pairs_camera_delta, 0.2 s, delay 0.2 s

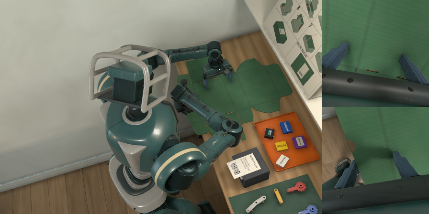R 151 10 1930, 35 32 88, 90 -36 -23, 72. L 277 -115 1991, 19 67 72, -95 32 -4, 109. Base. Camera 1591, -16 -58 -80

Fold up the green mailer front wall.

R: position x=+12 y=-26 z=-27 rotation rx=+0.3 ry=+0.6 rz=+0.2 grip=-2 | L: position x=+1 y=+11 z=+13 rotation rx=-0.4 ry=+0.1 rz=+0.1 grip=+1 | base forward=+0 left=+0 turn_left=+0.0
